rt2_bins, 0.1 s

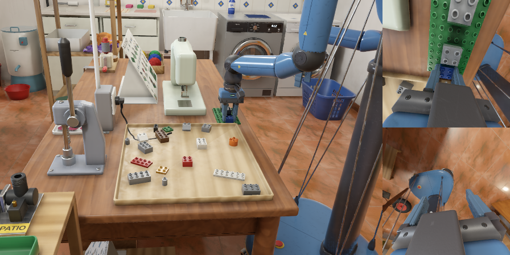R 253 -222 881, 0 0 -100, 0 -100 0, 94. L 379 170 784, 0 0 -100, -70 -72 0, 31. Base. Camera -331 1268 1353, 58 -69 -43, -76 -65 4

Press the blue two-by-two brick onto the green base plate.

0 128 128 128 128 128 128 0 128 128 128 128 128 128 145 128 128 128
